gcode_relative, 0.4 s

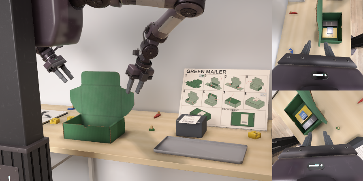R 382 -205 218, 15 44 -88, 82 -56 -14, 40. L 431 162 253, 12 -62 -78, -99 -2 -14, 45. Base. Camera -894 -745 492, 91 37 -19, 37 -93 -3

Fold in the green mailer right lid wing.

T1 G91 G1 X32.4 Y-2.8 Z12.8 A-0.5 B-8.5 C24.0 S39.8
T2 G91 G1 X0.0 Y-0.6 Z0.1
